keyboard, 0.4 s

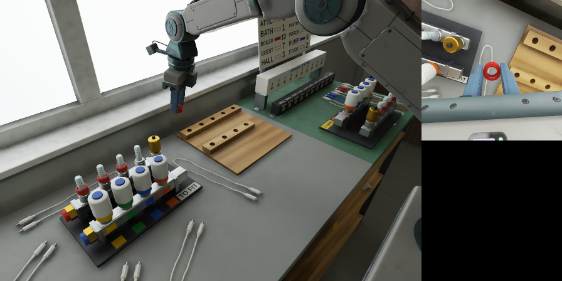R -98 370 696, -15 99 5, 32 0 95, 27. Base. Camera 571, 0 58 82, 100 0 0

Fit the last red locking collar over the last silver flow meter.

> a75 f7 s77 q10 x3
